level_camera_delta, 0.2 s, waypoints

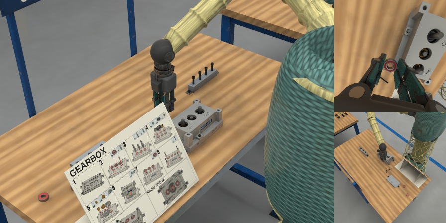R -37 1126 1524, -1 100 0, 77 1 -64, 32. Base. Camera 1242, -1 60 80, 100 2 0

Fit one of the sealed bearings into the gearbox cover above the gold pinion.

R552482491500500499491 B500500500
